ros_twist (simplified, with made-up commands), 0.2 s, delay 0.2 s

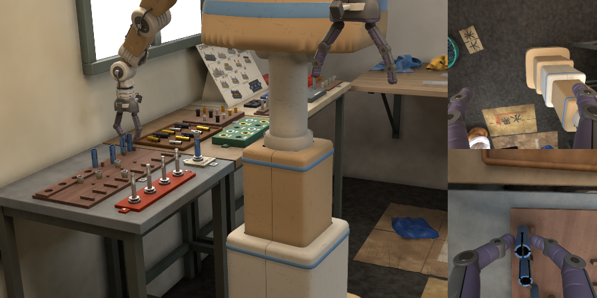R -139 -676 42, 0 0 -100, -8 100 0, 18, tips 0 -18 146, 0 17 147. L 294 284 415, 0 0 -100, 0 -100 0, 126, tips 0 75 146, 0 -74 147. Base. Camera 1383 713 641, -79 -53 -30, -54 84 -3

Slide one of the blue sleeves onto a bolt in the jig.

right_twist: {linear: {x: 0.000, y: 0.000, z: 0.000}, angular: {x: 0.00, y: 0.00, z: 0.00}}
right_gripper: {position: 0.000}
right_thumb: {thumb_x: 0.000, thumb_y: 0.009, thumb_z: -0.009}
right_index: {index_x: 0.000, index_y: -0.017, index_z: -0.012}
left_twist: {linear: {x: 0.000, y: 0.000, z: 0.000}, angular: {x: 0.00, y: 0.00, z: 0.00}}
left_gripper: {position: 0.126}
left_thumb: {thumb_x: 0.000, thumb_y: 0.000, thumb_z: 0.000}
left_index: {index_x: 0.000, index_y: 0.000, index_z: 0.000}
cmd_vel: {linear: {x: 0.000, y: 0.000}, angular: {z: 0.00}}
